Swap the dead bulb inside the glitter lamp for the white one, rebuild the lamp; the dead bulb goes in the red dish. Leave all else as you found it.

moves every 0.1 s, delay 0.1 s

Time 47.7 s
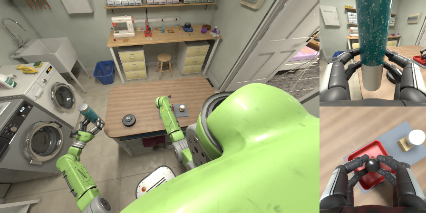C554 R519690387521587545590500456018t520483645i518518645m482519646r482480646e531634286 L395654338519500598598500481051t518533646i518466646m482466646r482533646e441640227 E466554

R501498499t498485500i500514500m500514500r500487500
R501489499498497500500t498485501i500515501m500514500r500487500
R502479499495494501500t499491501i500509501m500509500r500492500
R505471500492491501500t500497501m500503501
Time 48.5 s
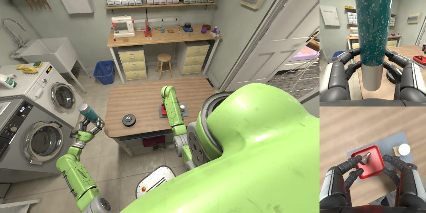C554 R525676387510594531597497477048t519468646i518532646m482532647r482468647e532628292 L395654338519500598598500481051t518533646i518466646m482466646r482533646e441640227 E466554

R533498503488487502500
R535501504488486501500
R535502503488486501500
R536501503488487502500
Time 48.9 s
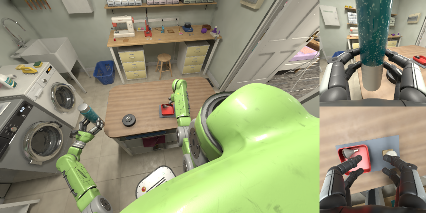C554 R538676388503599516600497497048t519468646i518532646m482532647r482468647e536623302 L395654338519500598598500481051t518533646i518466646m482466646r482533646e441640227 E466554

R534501503488487502500
R527501502491489501500
R520500501494492500500
R512499500496496500500
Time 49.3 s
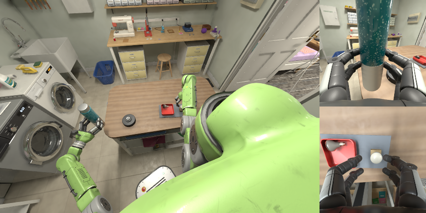C554 R549677389500600502599500513048t519468646i518532646m482532647r482468647e540618311 L395654337519501598598500481051t518533646i518466646m482466646r482533646e441640227 E466554

R506499499498498500500
hold
hold
hold
hold
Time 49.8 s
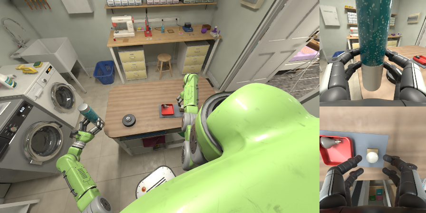C554 R551677390500600500599500515048t519468646i518532646m482532647r482468647e541617313 L395654338519500598598500481051t518533646i518466646m482466646r482533646e441640227 E466554

hold
R500507499t500504500i500495500m500495500r500505500
R499515499
R498520498t500504500m500495500r500505500
R499520498t500504499i500495499m500494498r500506498
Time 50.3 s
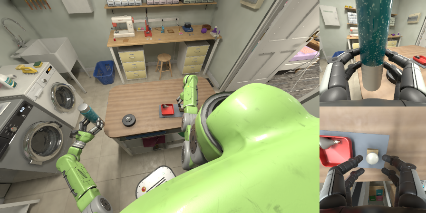C554 R551682390500600500599500515041t519471646i518528646m482528647r482472647e541619313 L395654338519500598598500481051t518533646i518466646m482466646r482533646e441640227 E466554

R500518499t500512497i500483495m500482495r500518495
R500514499t500502500i500496499m500496499r500504499
R500508498t500497502i500504502m500505502r500495502
Rt500494502i500510503m500510503r500490503
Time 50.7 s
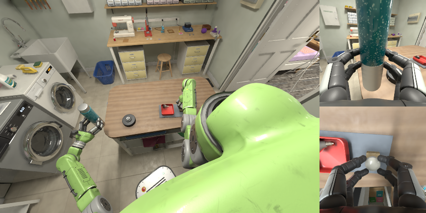C554 R550689390500600500599500515025t519478645i518519644m482519644r482481644e541621313 L395654338519500598598500481051t518533646i518466646m482466646r482533646e441640227 E466554

hold
Ri500502500m500502500r500498500
Rt500503500i500497500m500497500r500503500
Rt500509500i500491500m500491500r500510500
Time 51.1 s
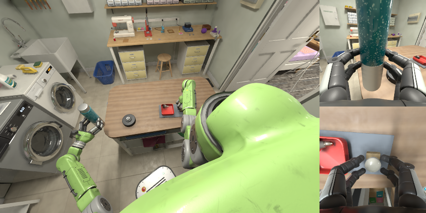C554 R550689389500600500599500515038t519473647i518527647m482527647r482473647e541621313 L395654338519500598598500481051t518533646i518466646m482466646r482533646e441640227 E466554

Rt500503499i500496499m500495499r500505499
Rt500512496i500482494m500482494r500518494
Rt500504500i500497500m500497500r500503500
Rt500500501i500503501m500503501r500498501
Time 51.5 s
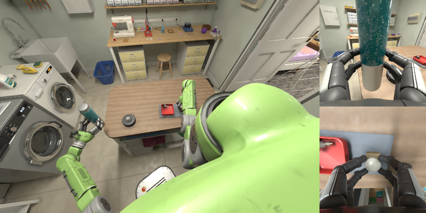C554 R550689389500600500599500515020t519482645i518518645m482517645r482483645e541621313 L395654338519500598598500481051t518533646i518466646m482466646r482533646e441640227 E466554

Rt500507497i500488496m500488496r500513495
Rt500518491i500471486m500471486r500529486
Rt500525487i500462478m500462478r500537478
Ri500464479m500465479
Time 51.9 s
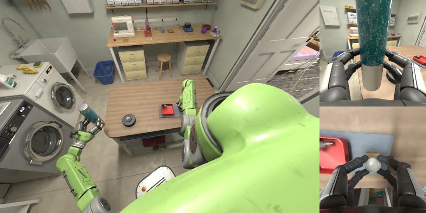C554 R550689389500600500599500515017t519484645i518516645m482515645r482485645e541621313 L395654338519500598598500481051t518533646i518466646m482466646r482533646e441640227 E466554

Ri500465480m500467480
Ri500466480m500468481
hold
R500497499t498522488
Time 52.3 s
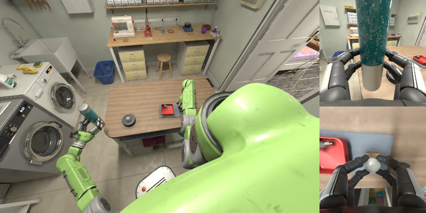C554 R550689389500600500599500515016t520484645i518516645m482514644r482485645e541621313 L395654338519500598598500481051t518533646i518466646m482466646r482533646e441640227 E466554

R500490499
R500481499
R500471499
R497466498500499500500
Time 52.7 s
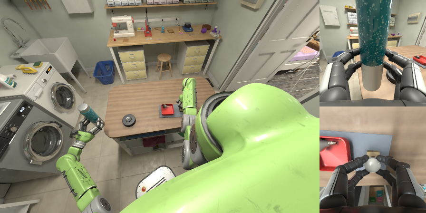C554 R550682389500600500599500515016t520485644i518516645m482514644r482485645e541619312 L395654338519500598598500481051t518533646i518466646m482466646r482533646e441640227 E466554

R483469497500497500500
R468476496499493500500
R455486496499490500500
R448493495500489500500
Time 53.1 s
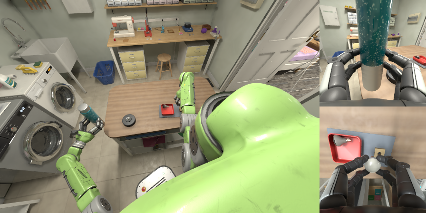C554 R539672389500600500597500523016t520485644i518516645m482514644r482485645e536616312 L395654338519500598598500481051t518533646i518466646m482466646r482533646e441640227 E466554

R445497495500489500500
R446498494500489501500
R446498494500489501500
R447498493500489501500
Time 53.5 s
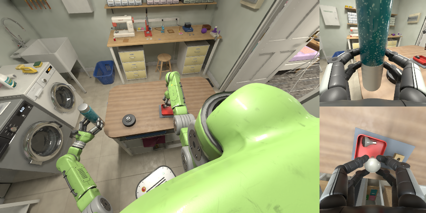C554 R516672387500600500592500539015t520485644i518516645m482514644r482485645e529616310 L395654338519500598598500481051t518533646i518466646m482466646r482533646e442640227 E466554

R447497491500489501500
R447498490500489501500
R447498488500488500500
R447497486500488500500
